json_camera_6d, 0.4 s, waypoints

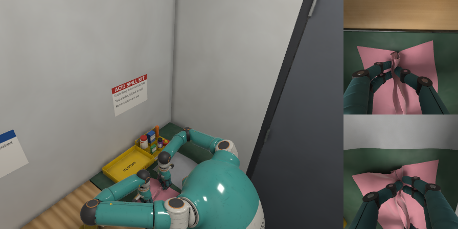R -50 437 1303, -3 84 54, 77 36 -52, 0, tips 0 -5 143, 12 11 145, -12 11 145. L -151 511 1197, -3 84 54, -77 -36 53, 0, tips 0 -5 142, 12 -24 146, -12 -20 146. Base. Camera 1117, 3 -84 -55
{"right": {"position": [-0.050, 0.437, 1.303], "rotation": [0.633, -0.397, 0.664, 0.773, 0.362, -0.521], "gripper": 0.000, "thumb": [0.000, -0.005, 0.143], "index": [0.012, 0.011, 0.145], "middle": [-0.012, 0.011, 0.145]}, "left": {"position": [-0.151, 0.511, 1.197], "rotation": [-0.637, 0.399, -0.660, -0.771, -0.361, 0.525], "gripper": 0.000, "thumb": [0.000, -0.005, 0.142], "index": [0.012, -0.024, 0.146], "middle": [-0.012, -0.020, 0.146]}, "base": [0.000, 0.000, 0.000]}

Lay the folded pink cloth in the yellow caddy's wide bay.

{"right": {"position": [-0.049, 0.422, 1.293], "rotation": [0.633, -0.398, 0.664, 0.773, 0.361, -0.521], "gripper": 0.000, "thumb": [0.000, 0.002, 0.140], "index": [0.012, 0.004, 0.143], "middle": [-0.012, 0.005, 0.143]}, "left": {"position": [-0.151, 0.495, 1.186], "rotation": [-0.637, 0.398, -0.660, -0.770, -0.362, 0.526], "gripper": 0.000, "thumb": [0.000, -0.011, 0.139], "index": [0.012, -0.018, 0.144], "middle": [-0.012, -0.012, 0.144]}, "base": [0.000, 0.000, 0.000]}
